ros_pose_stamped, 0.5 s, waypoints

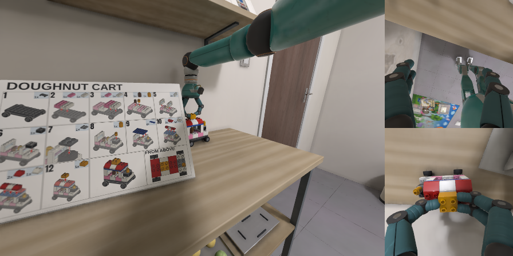R 590 -492 127, -1 0 -100, 17 99 0, 26, tips 0 -23 129, 12 20 130, -12 20 130. L 366 292 222, 1 1 -100, 0 -100 -1, 126, tips 0 75 145, 12 -74 147, -12 -74 147. Base. Head -46 15. Camera 170 -67 238, 67 -69 -26, -72 -70 0
right_pose: {position: {x: 0.5898, y: -0.4923, z: 0.1269}, orientation: {x: -0.084, y: -0.996, z: -0.001, w: 0.004}}
right_gripper: {position: 0.0259}
right_thumb: {thumb_x: 0.0000, thumb_y: -0.0230, thumb_z: 0.1289}
right_index: {index_x: 0.0115, index_y: 0.0200, index_z: 0.1303}
right_middle: {middle_x: -0.0115, middle_y: 0.0200, middle_z: 0.1303}
left_pose: {position: {x: 0.3657, y: 0.2923, z: 0.2216}, orientation: {x: -1.000, y: -0.002, z: -0.004, w: 0.003}}
left_gripper: {position: 0.1261}
left_thumb: {thumb_x: 0.0000, thumb_y: 0.0751, thumb_z: 0.1454}
left_index: {index_x: 0.0115, index_y: -0.0740, index_z: 0.1465}
left_middle: {middle_x: -0.0115, middle_y: -0.0741, middle_z: 0.1465}
base: {forward: 0.0000, left: 0.0000, turn_left: 0.000}
head: {pan: -0.801, tilt: 0.268}

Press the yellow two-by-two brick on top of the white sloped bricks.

right_pose: {position: {x: 0.5887, y: -0.4933, z: 0.1279}, orientation: {x: -0.084, y: -0.996, z: 0.000, w: 0.004}}
right_gripper: {position: 0.0115}
right_thumb: {thumb_x: 0.0000, thumb_y: -0.0106, thumb_z: 0.1235}
right_index: {index_x: 0.0115, index_y: 0.0099, index_z: 0.1258}
right_middle: {middle_x: -0.0115, middle_y: 0.0100, middle_z: 0.1258}
left_pose: {position: {x: 0.3657, y: 0.2923, z: 0.2218}, orientation: {x: -1.000, y: -0.002, z: -0.004, w: 0.003}}
head: {pan: -0.799, tilt: 0.269}
